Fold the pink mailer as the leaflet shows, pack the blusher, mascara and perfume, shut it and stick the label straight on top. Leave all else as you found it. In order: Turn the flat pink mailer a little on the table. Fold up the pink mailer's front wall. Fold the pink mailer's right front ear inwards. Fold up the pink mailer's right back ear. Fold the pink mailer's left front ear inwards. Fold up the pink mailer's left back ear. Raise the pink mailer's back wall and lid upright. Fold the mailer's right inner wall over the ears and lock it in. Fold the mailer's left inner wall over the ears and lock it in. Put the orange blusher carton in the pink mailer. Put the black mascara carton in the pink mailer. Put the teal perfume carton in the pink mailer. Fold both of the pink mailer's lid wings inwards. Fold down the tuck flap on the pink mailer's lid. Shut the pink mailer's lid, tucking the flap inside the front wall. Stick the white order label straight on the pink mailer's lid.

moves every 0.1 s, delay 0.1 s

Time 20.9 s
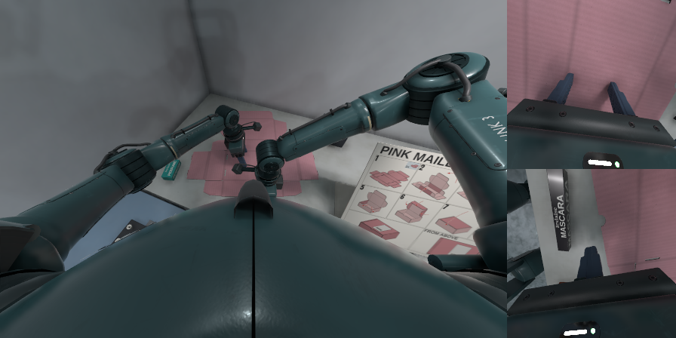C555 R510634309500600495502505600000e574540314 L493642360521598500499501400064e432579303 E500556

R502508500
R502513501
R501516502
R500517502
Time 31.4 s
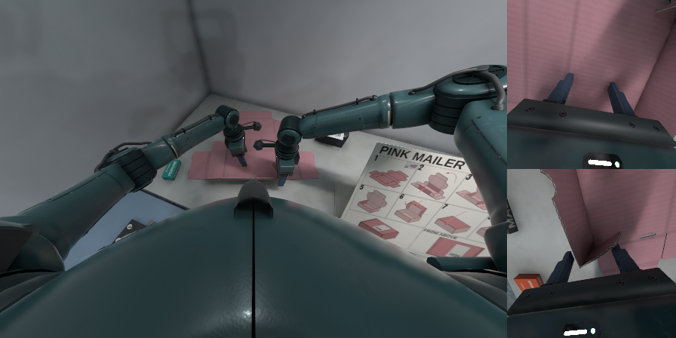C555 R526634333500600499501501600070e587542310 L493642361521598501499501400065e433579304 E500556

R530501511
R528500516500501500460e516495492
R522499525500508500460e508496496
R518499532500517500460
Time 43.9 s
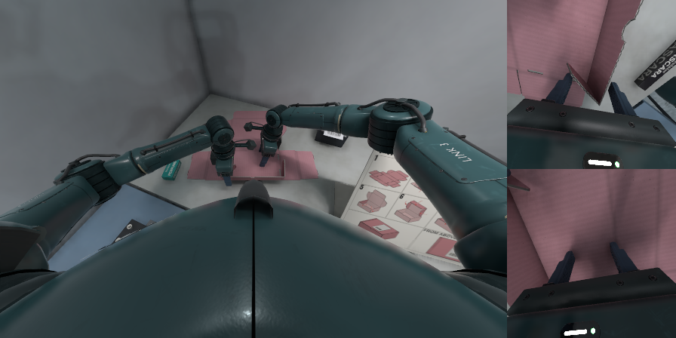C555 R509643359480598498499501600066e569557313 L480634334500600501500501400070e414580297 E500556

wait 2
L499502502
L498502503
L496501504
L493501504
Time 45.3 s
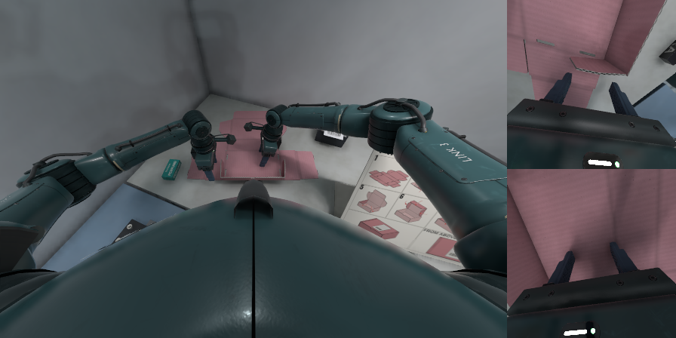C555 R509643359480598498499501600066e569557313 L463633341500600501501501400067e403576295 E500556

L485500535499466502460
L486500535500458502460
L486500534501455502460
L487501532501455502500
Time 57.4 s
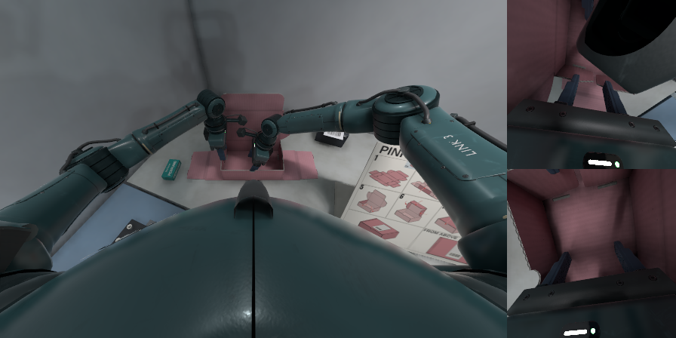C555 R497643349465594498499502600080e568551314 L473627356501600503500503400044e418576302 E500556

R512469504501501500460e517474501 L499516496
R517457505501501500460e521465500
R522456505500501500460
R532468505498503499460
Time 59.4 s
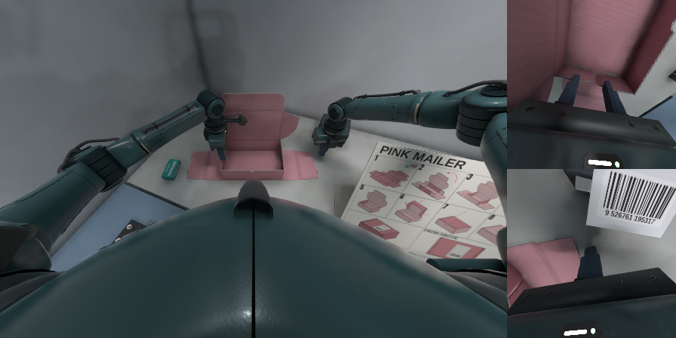C555 R571641361505600499600495500000e596545305 L473628356501600503500503400044e418575302 E500556

R499509502
R499505502
hold
hold
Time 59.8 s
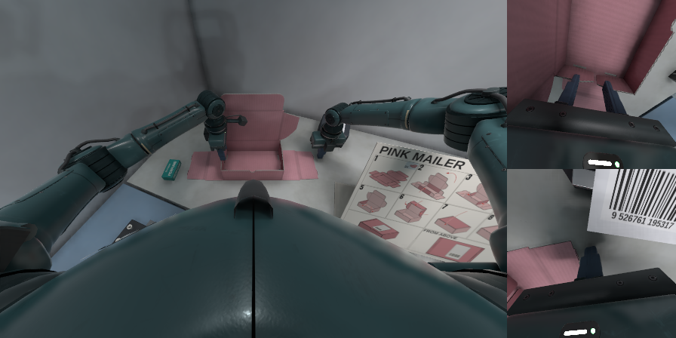C555 R571645361506600499600494500000e595547306 L473628356501600503500503400044e418575303 E500556

R497503501
R493503501
R489503501
R486502501
R487502500
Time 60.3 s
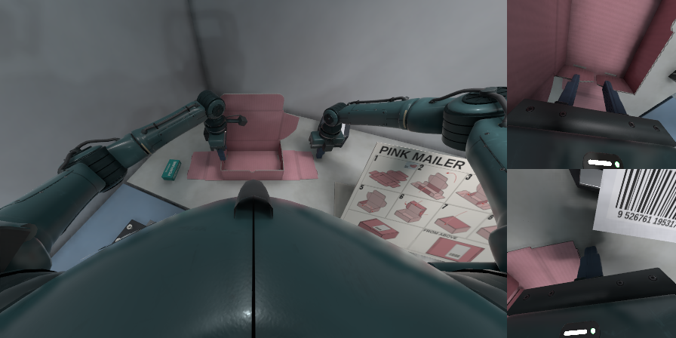C555 R569644361507600499600493500000e594547306 L473628356500600503500503400044e418575302 E500556

R491500500
R494496501
R494491501500499501500
R492488501
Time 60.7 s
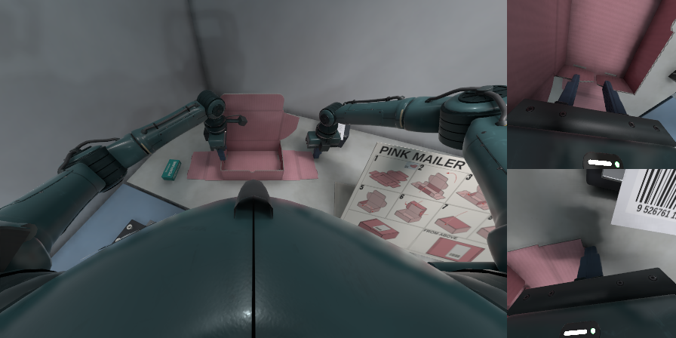C555 R566644361507600499600493499000e593547307 L473628356500600503500503400044e418575302 E500556

R490487501
R488486501
R485485501
R483484501
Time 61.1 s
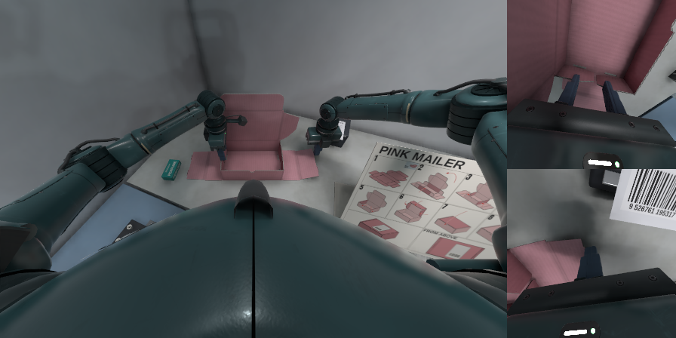C555 R565638361507600500600493500000e594544306 L473628356500600503500503400044e418575302 E500556

R480485500501499502500e498488502
R476486500503499502500e498488502
R472489500504499502500e496488502
R471494500505499502500
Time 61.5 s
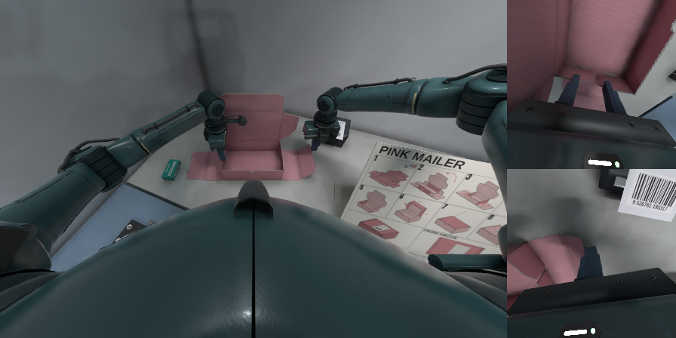C555 R560630361507600502600493500000e594538307 L473627356500600503500503400044e418575303 E500556

R473498500505499502500
R483502500
R497503501501500500500
R513504501
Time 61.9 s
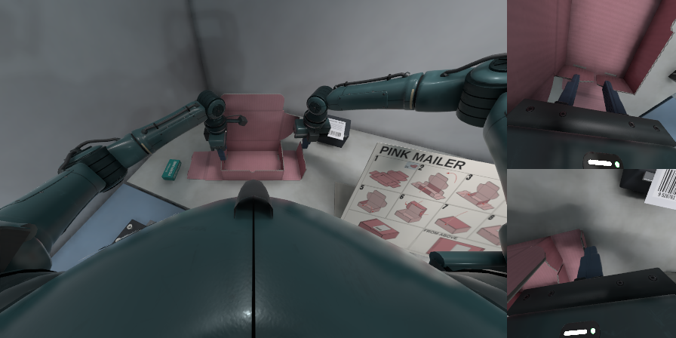C555 R550628361506599509600494500000e592536308 L473628356501600503500503400044e418575302 E500556

R526507501500500502500
R530511501498499505500
R528514502497499507500
R522519502498499509500
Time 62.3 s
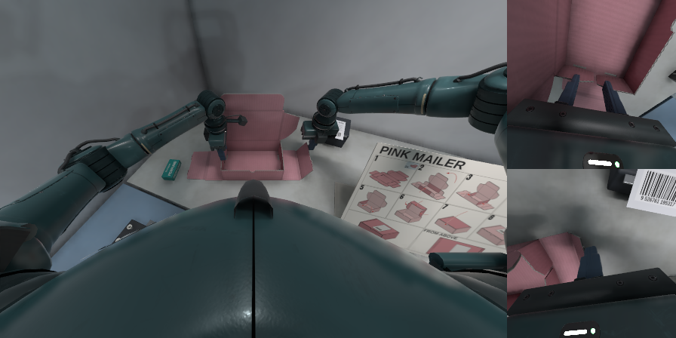C555 R559630361503600509600497500000e598538305 L473628356501600503500503400044e418575302 E500556

R517525502499499510500e511517491
R510526502499499508500
R504522502500500506500
R500513501
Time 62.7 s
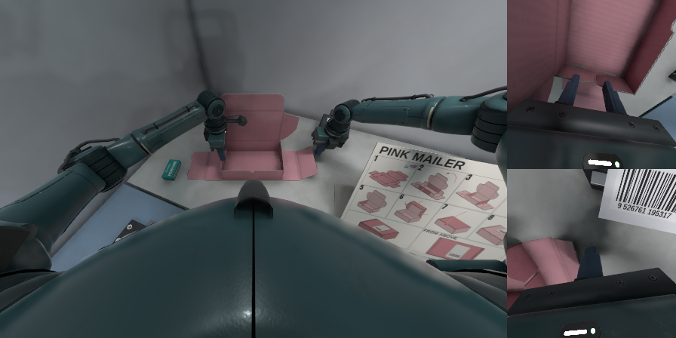C555 R566640361489599506599510501000e602545301 L473628356500600503500503400044e418575302 E500556

R500505501500500501500
hold
hold
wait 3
R499501500
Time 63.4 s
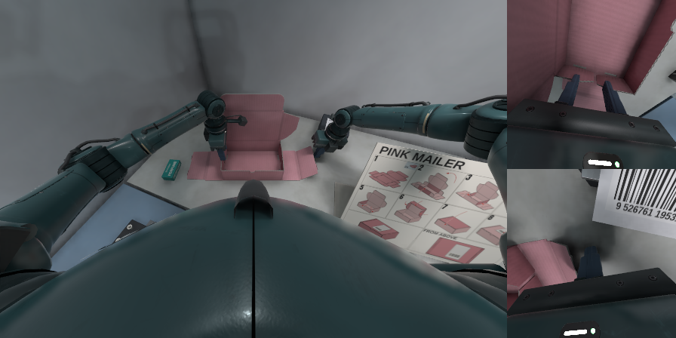C555 R566643361486599507599514501000e602548301 L473628356501600503500503400044e418575302 E500556

hold
hold
hold
R494501501501500500500
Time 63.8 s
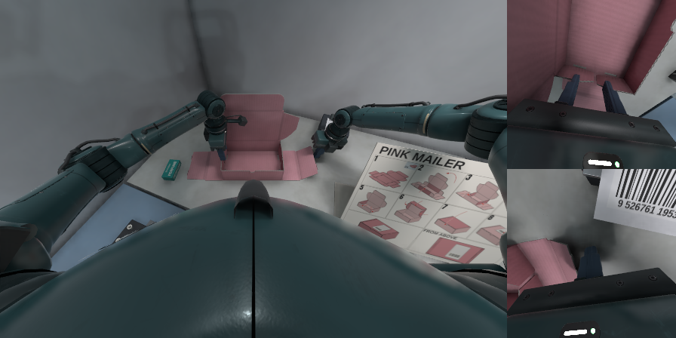C555 R566643361486599507599513501000e602548301 L473628356501600503500503400044e418575302 E500556

R487501502
R481499502501500501500
R479497501
R479496501
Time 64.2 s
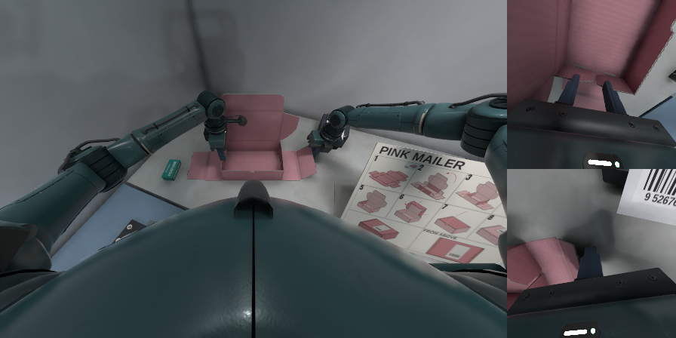C555 R561642361486599508599514501000e601548302 L473628356500600503500503400044e418575302 E500556

R480496501
R480497501501500500500e491494507
R481497501502500499500
R485493501504500497500
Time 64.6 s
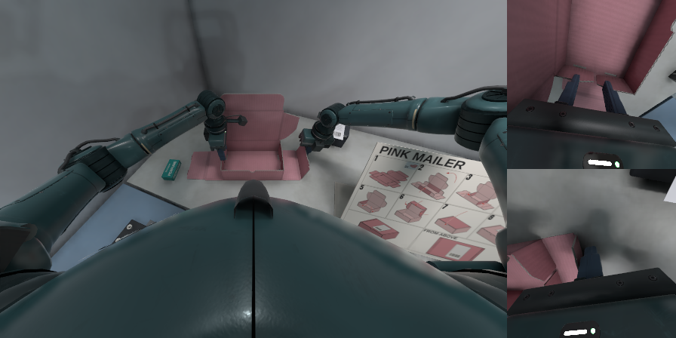C555 R552640361486599510599514501000e598545304 L473628356500600503500503400044e418575302 E500556

R489488500506501496500
R491485500508501495500
R491484500509501494500
R490485500508501494500e499489500 L499516496496501500497
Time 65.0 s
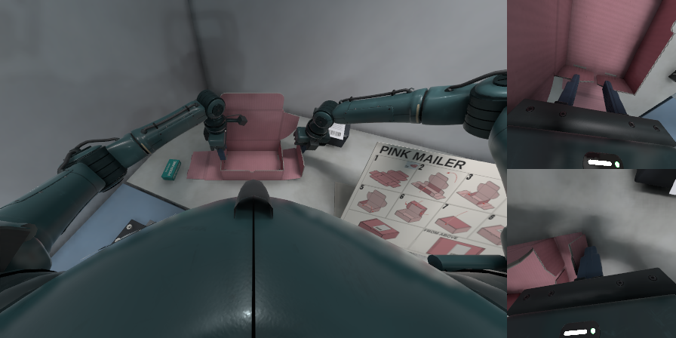C555 R548634361493598520600507501000e597540305 L473627356500600504500504400044e418575302 E500556

R489486500507501495500e500495501
R488487501506501497500e499497501
R485487501506501498500
R483489501506501498500
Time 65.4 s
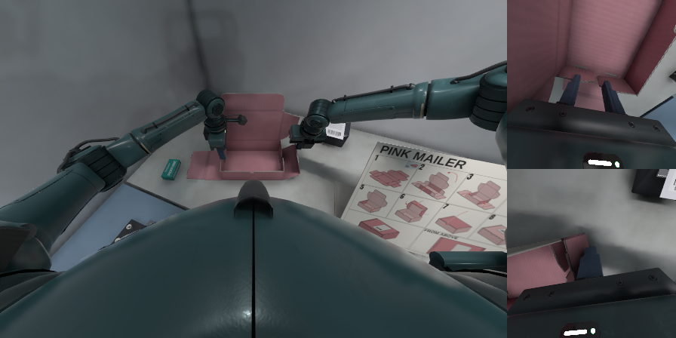C555 R544627361500595531600500500000e596536306 L473627356501600504500504400041e418575302 E500556

R481492500505500498500
R481495500504500499500
R480497500504500501500
R480499500503499503500
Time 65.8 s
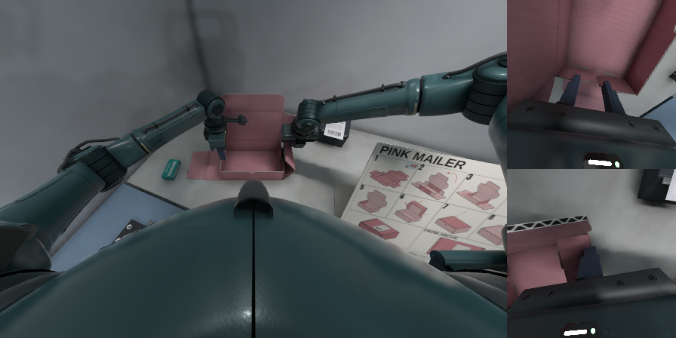C555 R537623361503592539600498499000e593534308 L473628356501600504500504400041e418575302 E500556

R480502500503497504510
R483504501503497505506
R488505501502497507516
R494506501502496509500e510506495
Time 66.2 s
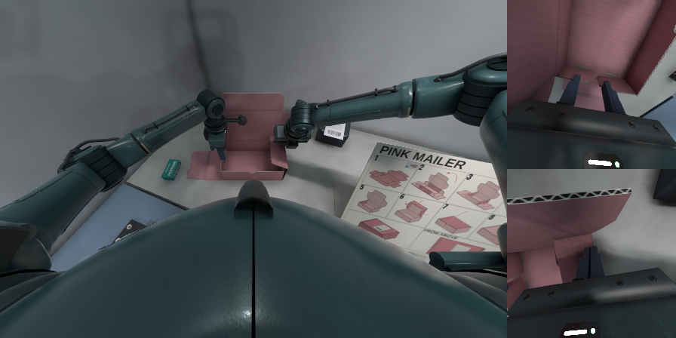C555 R530622361496590544600504502001e591536309 L473628356501600504500504400041e418575302 E500556

R499507501502495509528e514505493
R499509501503495508500
R497512501503496506521
R493514500502499501500
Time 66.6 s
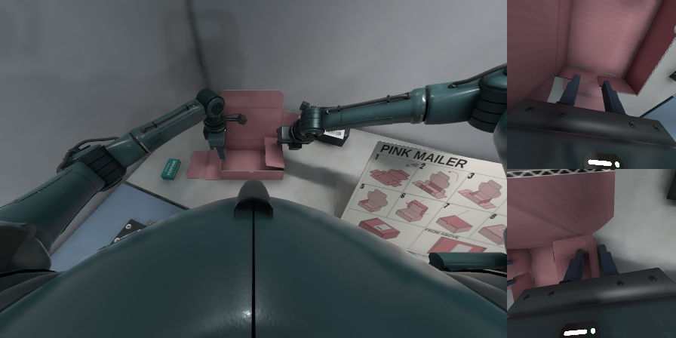C555 R529623362483586548599515508033e596537306 L473627356501600504500504400041e417575303 E500556

R492516499500501496500
R493514499500502494496
R494509500500503494490
R496506501500504494500
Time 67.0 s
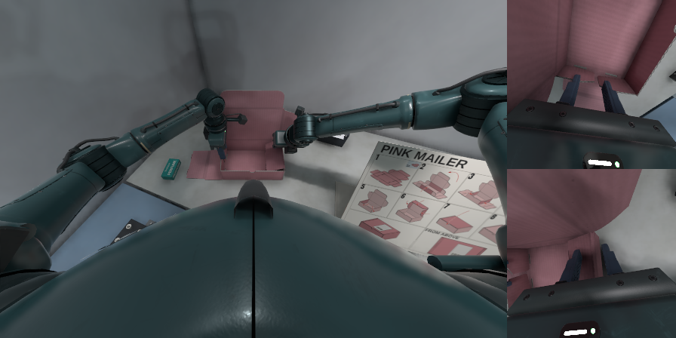C555 R526626361487585551599511507033e594540307 L473627356501600504500504400041e418575303 E500556

R497505501500503494496
R497504501500503495500
R497504500500502496500
hold
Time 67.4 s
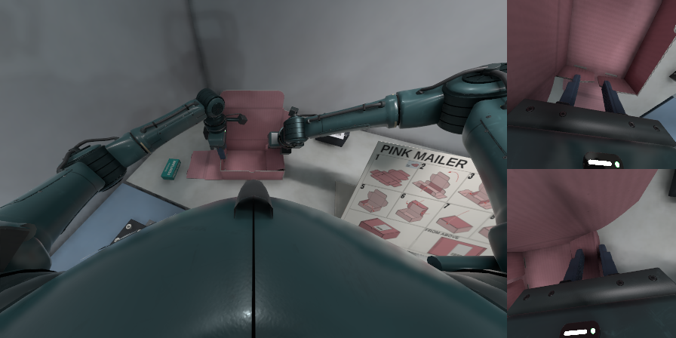C555 R525626361496585552600504502029e588541310 L473627356501600504500504400041e418575303 E500556

hold
R497509500500501498500
R497514500502502496503
R497519500504502495500
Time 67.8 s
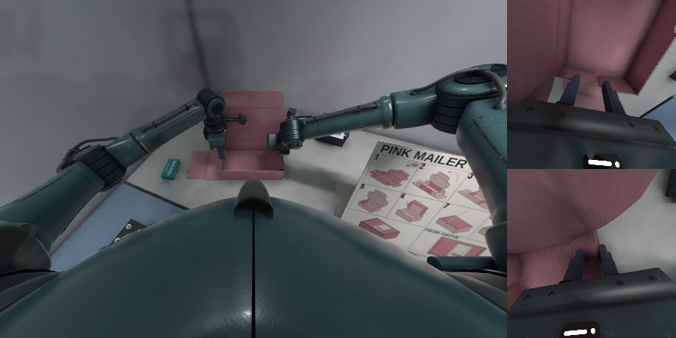C555 R525627361499585553600501500030e586541310 L473627356501600504500504400041e417575303 E500556

R499521500505502496500
R499523499504501498500e490515501
R499524499503501499495
R499520500502500499500
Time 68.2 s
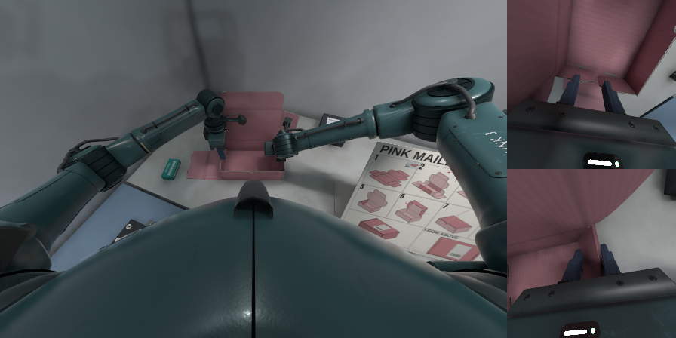C555 R525634361505580560600496497033e582547311 L473627356501600504500504400041e418575303 E500556

R499516500501500500490
R499511500
R499508500500500500490
R500508500500500499490
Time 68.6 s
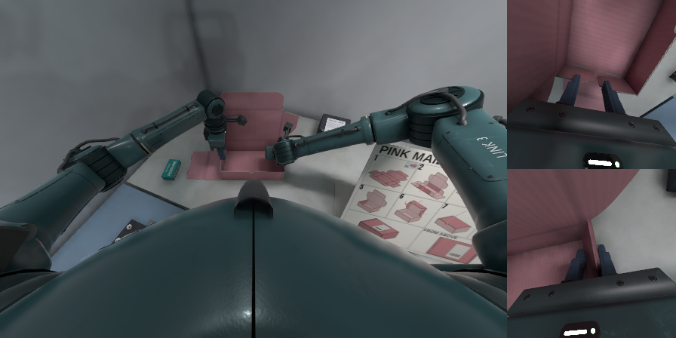C555 R526637361504579562600497497024e582550311 L473627356501600504500504400041e418575303 E500556

R501507500499501498490
R502506500499501498490
R503506500500501498490
R504506500500502497490
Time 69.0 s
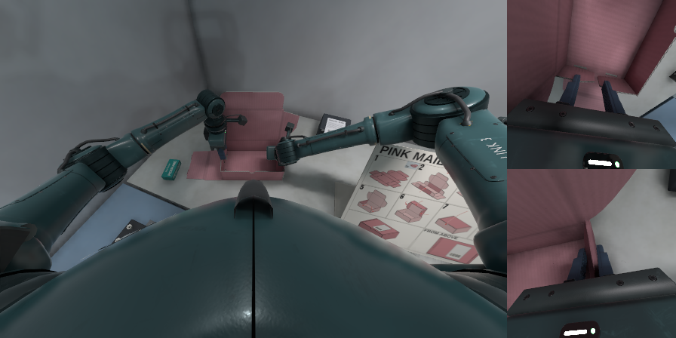C555 R526637361502579562600499498019e584550310 L473627356501600504500504400041e418575302 E500556

R504505500499502497491
R504505500499502497491
R504505500500502496492
R503505500500502496492
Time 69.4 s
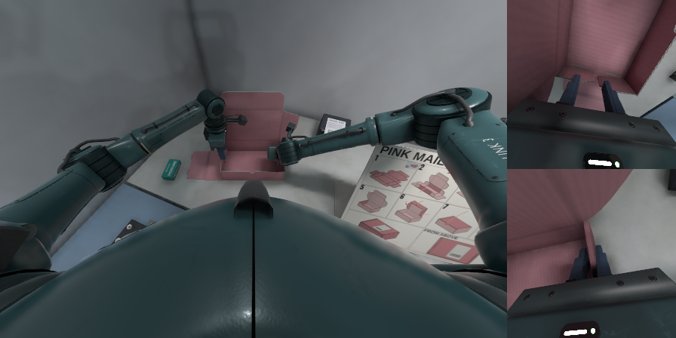C555 R527637361502579562600499498016e585550310 L473627356501600504500504400041e418575302 E500556

R503505501500502496492
R503505501499502497493
hold
hold
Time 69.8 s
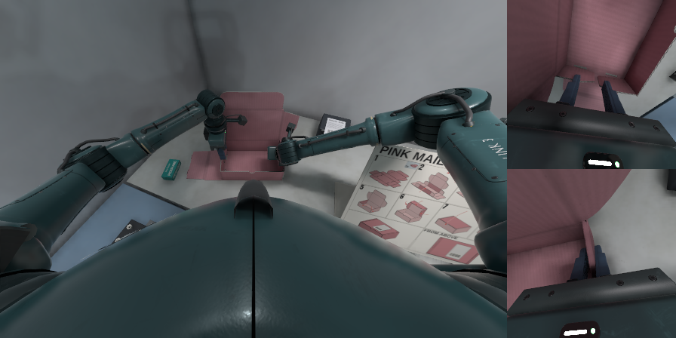C555 R527637361502579562600499498013e585550310 L473627356501600504500504400041e418575302 E500556

hold
hold
hold
hold
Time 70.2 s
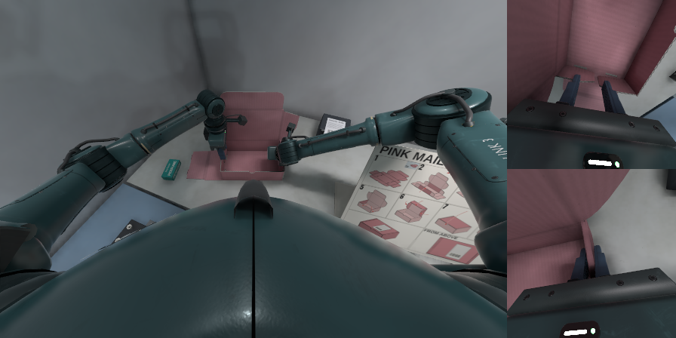C555 R527637361502579561600499498012e585550310 L473627356501600504500504400041e418575302 E500556

R501504501500501497490
hold
hold
R500504501500502496495
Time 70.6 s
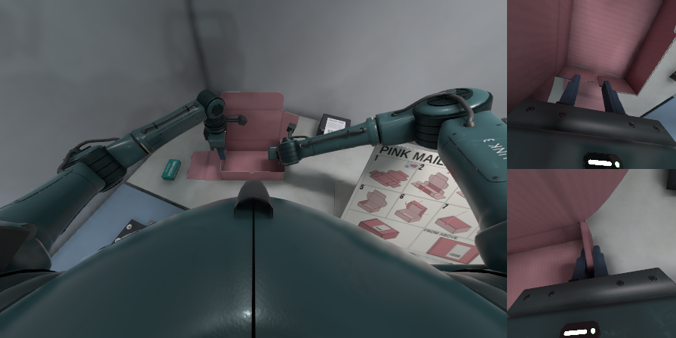C555 R527637361502579561600499498009e585550310 L473627356501600504500504400041e417575302 E500556

R500503501500502496495
hold
R500504501
hold
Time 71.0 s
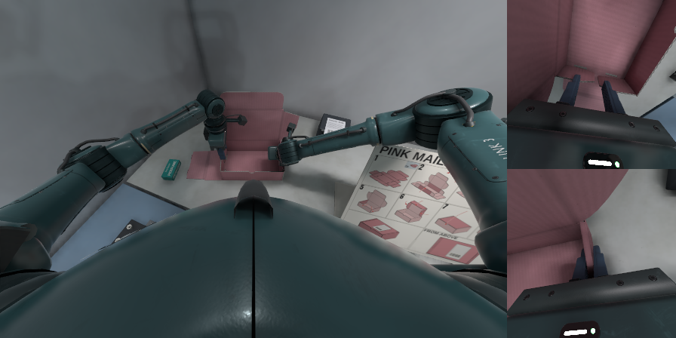C555 R527637361502579561600499498009e585550310 L473627356501600504500504400041e417575302 E500556

hold
hold
R500504501500502496508
R501504501502503495500
